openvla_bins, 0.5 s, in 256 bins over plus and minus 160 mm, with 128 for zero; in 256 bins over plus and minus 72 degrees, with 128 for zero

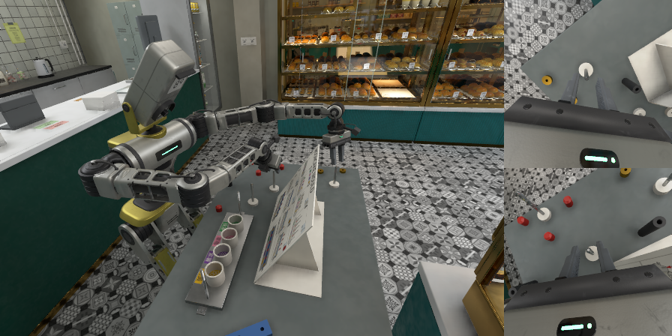R 91 6 1073, 35 39 85, 86 23 -46, 32. L 361 -32 1064, 16 92 36, -87 30 -39, 32. Base. Camera 1529, -6 -85 -52

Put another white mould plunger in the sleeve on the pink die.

129 143 137 128 128 128 73 128 128 128 128 128 128 73 128 128 128
